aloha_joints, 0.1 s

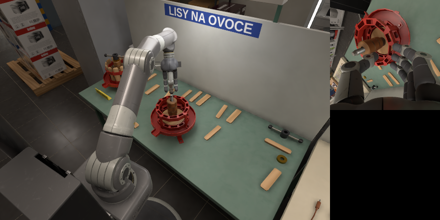R joints -12 54 4 54 -53 122 -59, 654 104 220, -39 -24 -89, 75 48 -46, 35, tips 0 -30 176, 30 28 178, 0 28 178, -30 27 178. Torso joints 725. Base. Camera -100 -361 926, 59 41 -70, 51 -86 -7
[-0.205, 0.940, 0.072, 0.939, -0.927, 2.131, -1.023, 0.23, 0.000, -0.030, 0.176, 0.030, 0.028, 0.178, 0.000, 0.028, 0.178, -0.030, 0.027, 0.178, 0.725, 0.000, 0.000, 0.000]

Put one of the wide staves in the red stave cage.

[-0.213, 0.930, 0.058, 0.910, -0.959, 2.197, -1.074, 0.23, 0.000, -0.030, 0.176, 0.030, 0.028, 0.178, 0.000, 0.028, 0.178, -0.030, 0.027, 0.178, 0.725, 0.000, 0.000, 0.000]
